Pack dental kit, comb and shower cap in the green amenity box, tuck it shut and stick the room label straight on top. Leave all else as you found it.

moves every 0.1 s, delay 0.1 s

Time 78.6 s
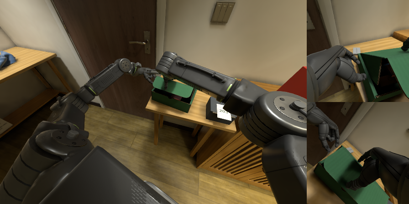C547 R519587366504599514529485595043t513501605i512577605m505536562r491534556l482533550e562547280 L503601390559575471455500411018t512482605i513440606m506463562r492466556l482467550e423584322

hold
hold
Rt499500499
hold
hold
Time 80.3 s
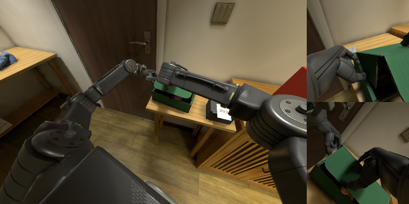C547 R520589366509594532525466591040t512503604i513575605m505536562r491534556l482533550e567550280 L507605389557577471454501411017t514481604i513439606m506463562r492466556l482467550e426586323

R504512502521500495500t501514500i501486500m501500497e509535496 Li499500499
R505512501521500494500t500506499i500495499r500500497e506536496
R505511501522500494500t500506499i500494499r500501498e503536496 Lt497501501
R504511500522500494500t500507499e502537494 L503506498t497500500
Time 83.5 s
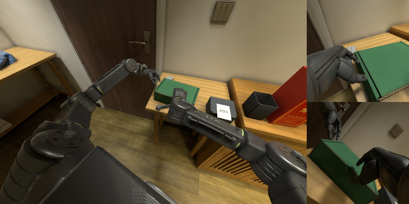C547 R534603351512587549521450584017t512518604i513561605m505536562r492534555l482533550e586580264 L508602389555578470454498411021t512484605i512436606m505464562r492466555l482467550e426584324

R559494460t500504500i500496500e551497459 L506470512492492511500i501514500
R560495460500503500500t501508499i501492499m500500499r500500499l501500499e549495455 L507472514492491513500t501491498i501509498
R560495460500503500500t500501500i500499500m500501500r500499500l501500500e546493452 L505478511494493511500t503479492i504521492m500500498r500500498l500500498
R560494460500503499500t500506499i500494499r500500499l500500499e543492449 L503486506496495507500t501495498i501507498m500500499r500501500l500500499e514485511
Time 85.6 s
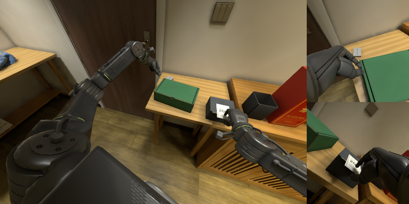C547 R583607324516586549526448581011t513522604i513556605m505536563r492534556l483533550e617577223 L509592394546582467466482408000t513470605i513452606m505464562r492466555l482467550e434575331

hold
hold
Rt500502500i500499500
Rt500504500i500497500
hold
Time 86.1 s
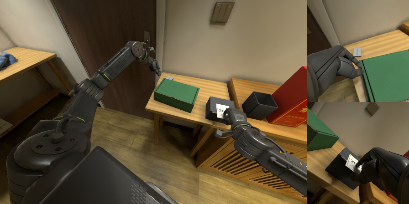C547 R584607325516585550526448581009t513524604i513555605m505536563r492534556l483533550e617577224 L509592394547582467466482408000t513470605i513452606m505464562r492466555l482467550e434575331

R500499499t500504500i500497500
Ri500497500
Rt500503500i500501500
Rt500503500
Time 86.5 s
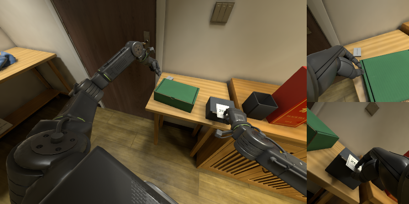C547 R584607325516585550526448581005t513527604i513553605m505536563r492534556l483533550e617577224 L509592394547582467466482408000t513470605i513452606m505464562r492466555l482467550e434575331

Rt500504500
hold
Rt500504500i500501500
Rt500504500
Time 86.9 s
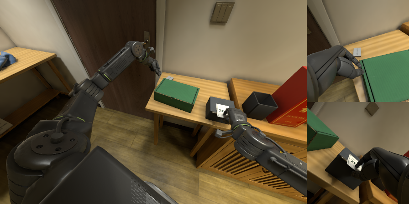C547 R584607325516585550526448581002t513531604i513554605m505536563r492534556l483533550e617577224 L509592394547582467466482408000t513470605i513452606m505464562r492466555l482467550e434575331

hold
Rt500504500i500501500
Rt500501499i500499500
Rt500505498i500495499m500500498r500500498l500500499
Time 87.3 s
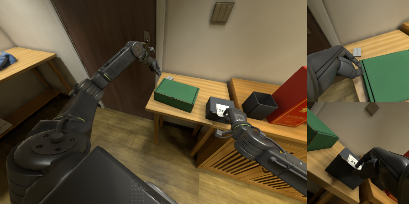C547 R584607325516585550526448581000t513535604i513555605m505536563r492534556l483533550e617577224 L509592394547582467466482408000t513470605i513452606m505464562r492466555l482467550e434575331

Rt501508496i501490497m500500497l500500498
Rt500504498i501494498r500500497l500500498
R500499499m500500497l500500498
Rt500501500i501493499r500500498l500500498
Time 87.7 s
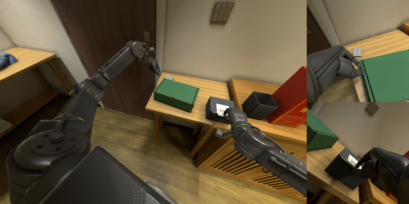C547 R584607325516585550526448581000t513538602i513553604m505537560r492534553l482533548e617577224 L509592394547582467466482408000t513470605i513452606m505464562r492466555l482467550e434575331

R500498499t500503499i501492498m500500497r500500498l500500498
Rt500504499i501491498r500500498
R500498499t500505498i501491497m500500497r500500498l501501498
Ri501491497r500500498
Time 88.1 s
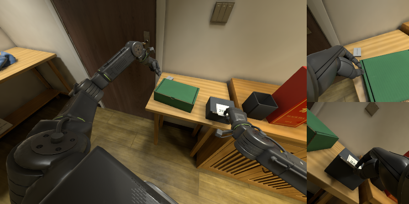C547 R584606326516585550526448581000t513539602i513552605m505537556r492534551l482533546e617577224 L509592394547582467466482408000t513470605i513452606m505464562r492466555l482467550e434575331

Rm500500498r500500498l500501498
R500498499m500500498r500501498
R500496500t501504499
R500493501m500501498l500501499
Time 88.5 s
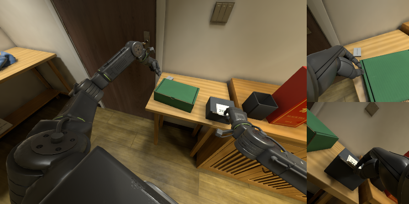C547 R584606326516585550526448581000t513540602i513551604m505537554r492534548l482534544e617577224 L509592394547582467466482408000t513470605i513452606m505464562r492466555l482467550e434575331

R501487502r500501499
R501482504t501505498
R502477507e502487508
R503474509r499501499e502484510
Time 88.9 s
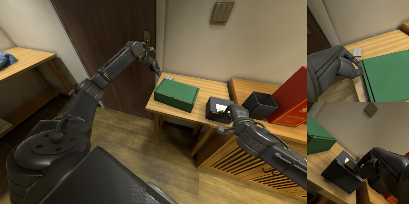C547 R584601327516585550526448581000t513540602i513549604m505538553r492535548l482535543e617574226 L509592394547582467466482408000t513470605i513452606m505464562r492466555l482467550e434575331

R504471510e502482510
R503468509
R500466509
R495466510501501500500
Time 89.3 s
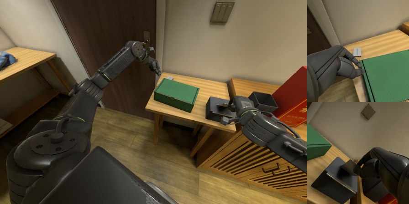C547 R585591331516585549526448581000t513540602i513549604m505538553r491536547l482535543e618569229 L509592394546582467466482408000t513470605i513452606m505464562r492466555l482467550e434575331

R482475520502503500500
R468486531504505499500e479501546
R456495541505506499500e468506558
R450500545506506499500e460508561
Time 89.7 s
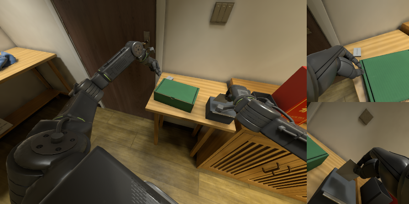C547 R577585340518584551530446579000t513540602i513549604m505538553r491536547l482535543e612567242 L509592394546582467466482408000t513470605i513452606m505464562r492466555l482467550e434575332

R448501546506507500500e453509560
R448501546506507500500e447508557
R448501547506507500500t501505498e442506553
R448501547506507499500e437504549
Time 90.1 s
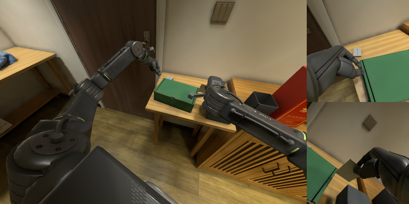C547 R561585356522581554536441573000t513540602i513549604m505538552r491536547l482535543e596570261 L509592394546582467466482408000t513470605i513452606m505464562r492466555l482467550e434575331

R448502547507507499500e433501544
R448502546507507499500e430491540
R452502542507506499500e430489534
R458500537506505500500e434489526
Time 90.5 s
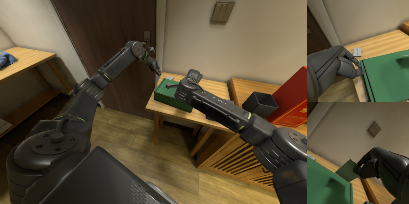C547 R544586372528577557541437566000t513540602i513549604m505538552r491536547l482535543e574568275 L509592394546582467466482408000t513470605i513452606m505464562r492466555l482467550e434575331

R472499524504504500500
hold
hold
hold
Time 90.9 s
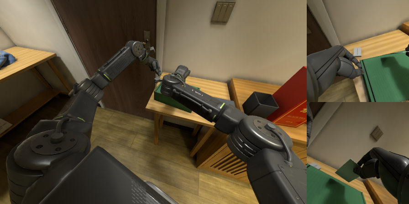C547 R537586378530575559543435562000t513540602i513549604m505538552r491536547l482535543e563566278 L510592394547582467466482408000t513470605i513452606m505464562r492466555l482467550e435575331

hold
hold
R500502497500498499500 L504500498
R499505495500497498500 L510500497500501500500e507498503
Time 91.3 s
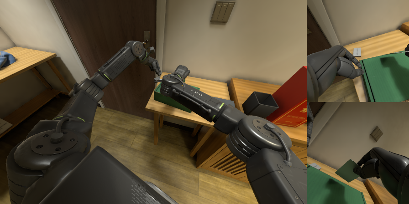C547 R537586379530575559542434562000t513540602i513549604m505538552r491536547l482535543e563566278 L510592394547582467466482408000t513470605i513452606m505464562r492466555l482467550e435575331

R499511491499495497500 L520501495501502500500e510495505
R498515488498494497500 L528502493501503500500
R497517487498494497500 L533504491
R496517487499496497500 L536506489
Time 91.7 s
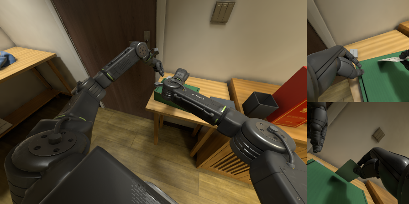C547 R536591376529575559536434566000t513540602i513549604m505538552r491536547l482535543e567569277 L518593392546582466464483409000t513470605i513452606m505464562r492466555l482467550e439574333

R496516489499497498500 L536508486
R496515490 L536509484
R496514491 L534511482
R497513491 L531511483
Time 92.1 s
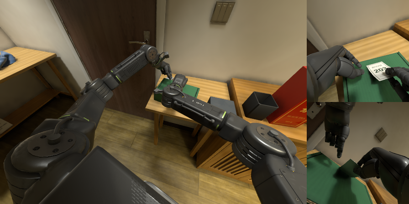C547 R535596373528575560533434567000t514540602i513549604m505538552r491536547l482535543e568572276 L529596388545582466463483409000t513470605i513452606m505464562r492466555l482467550e445577333

R498512492 L526512484
R498511493 L520513487
R498508494e497511498 L514513489
R499505496e497512497 L508514493
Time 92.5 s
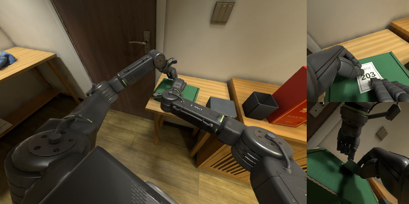C547 R534600371528575560533434567000t514540602i513549604m505538552r491536547l482535543e568575275 L537601384546582466463483409000t513470605i513452606m505464562r492466555l482467550e448580333

L505513495
L502511497
L501507498
hold
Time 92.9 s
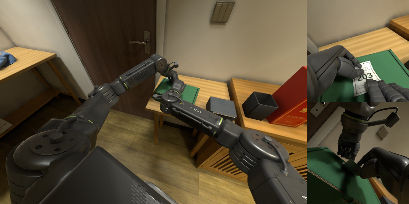C547 R534601371528575559533434567000t514540602i513549604m505538552r491536547l482535543e568577275 L538604383546582466463483409000t513470605i514453605m505464562r492466555l482467550e449581333

Li500497501
Li499497501
Li499496501
hold
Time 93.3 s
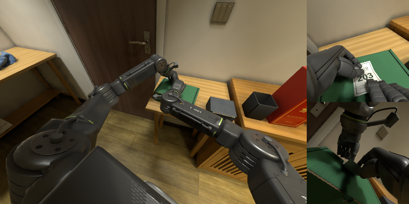C547 R534601371528575559533434567000t514540602i513549604m505538552r491536547l482535543e568577275 L538604383546582467463483408000t513470605i514454605m505464562r492466555l482467550e449581333

Rt500502499i500497499 Li499495501
Rt499500500i500499500
Rt500499500i500501500 Li498494501
Rt500498500i500502500
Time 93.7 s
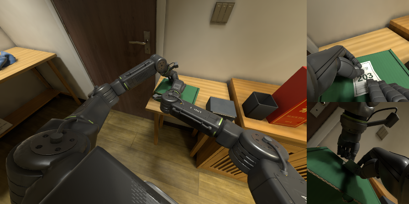C547 R534601371528575560533434567000t513539602i513550604m505538553r491536547l482535543e568577275 L538604383546582467463483408000t513470605i514454605m505464562r492466555l482467550e449581333

Rt500497500i500503500 Li498493502
Rt500497500i500503500 Li498493502
Rt500496500
Ri500499500 Li498493502
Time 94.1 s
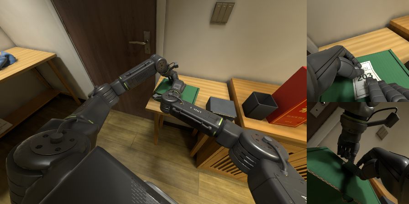C547 R534601371528575559533434567000t514536602i513553604m505538553r491536547l482535543e568577275 L538604383546582467463483408000t513470605i514453605m505464562r492466555l482467550e449581333

Rt500497500i500497500 Li498492502
hold
R499499497 Li498491502
R498499494t500501500
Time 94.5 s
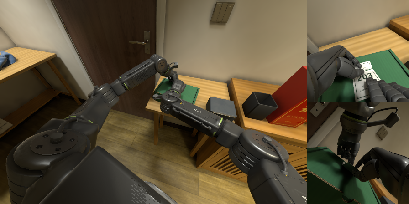C547 R534601371528575559533434567000t514533603i513551604m505538552r491536547l482535543e568577275 L538604383546582466463483409000t513470605i514453605m505464562r492466555l482467550e449581333

R495499488
R492498482t500502500 Li498490502
R490496477e501526489 L499503496
R497491474t500502499e498547478 L498502494i497487503
